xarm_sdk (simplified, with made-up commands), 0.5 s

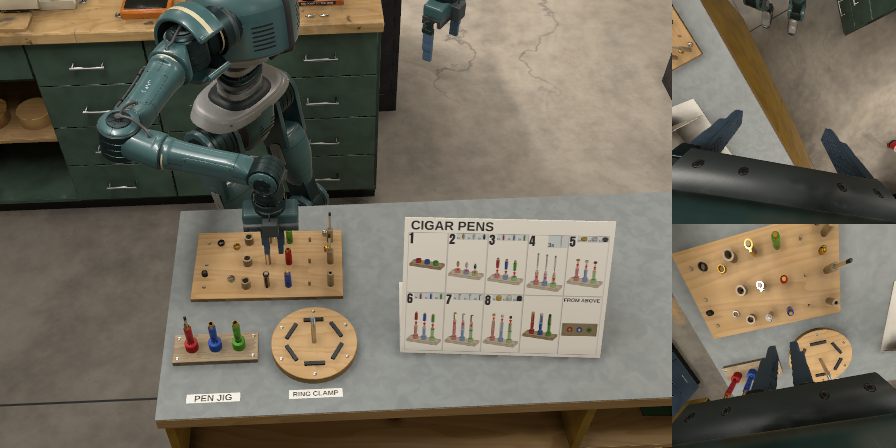R 432 -426 173, 1 -1 -100, 80 60 0, 18. L 479 149 374, 0 0 -100, 0 100 0, 110. Base. Camera 1190 -1234 1441, -40 54 -74, 81 58 -1
right.set_servo_cartesian([431.5, -425.9, 173.4, -179.9, 0.9, 127.1])
right.set_gripper_position(137)
left.set_servo_cartesian([479.1, 149.4, 374.3, -180.0, -0.1, -179.9])
left.set_gripper_position(850)
base.move(0.0, 0.0, 0.0)

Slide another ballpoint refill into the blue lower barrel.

right.set_servo_cartesian([464.6, -308.4, 156.0, -180.0, 0.2, 127.0])
left.set_servo_cartesian([479.2, 149.1, 374.9, -179.9, 0.0, -179.9])
base.move(-0.1, 0.0, 0.0)
